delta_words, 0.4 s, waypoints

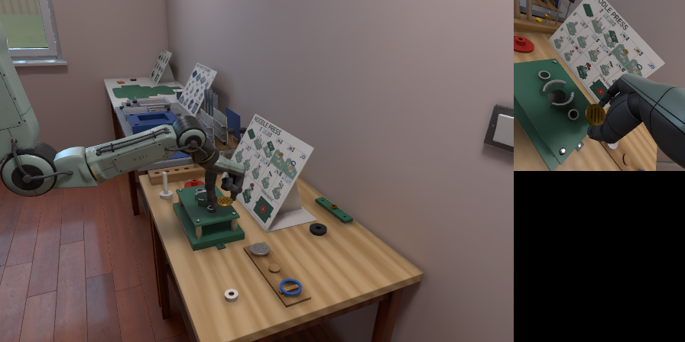R -83 504 930, 0 100 -1, 69 0 72, 30, tips 19 24 149, 19 92 150, 8 54 76, -13 52 67. Base. Camera 1397, 1 40 91, 100 -3 0

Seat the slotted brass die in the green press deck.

R left 49 away 53 ccw 12 close 15t501510499i501490499m500500501r500499501
